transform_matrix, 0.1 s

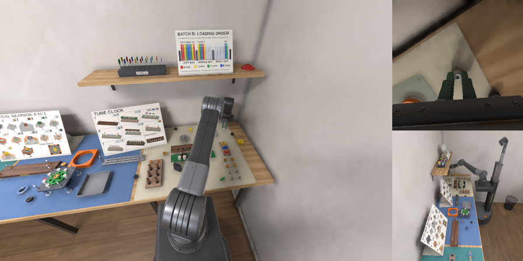R 710 -371 23, 0 0 -100, -43 -90 0, 13. Base. Head -9 41. Camera -84 -14 723, 74 -11 -66, -15 -99 0
matrix: 0.902 -0.432 0.001 0.710 -0.432 -0.902 0.000 -0.371 0.001 0.000 -1.000 0.023; gripper: 0.013
base: 0.000 0.000 0.000
head: -0.149 0.722

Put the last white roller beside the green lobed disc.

matrix: 0.902 -0.432 0.001 0.708 -0.432 -0.902 0.000 -0.371 0.001 0.000 -1.000 0.033; gripper: 0.000
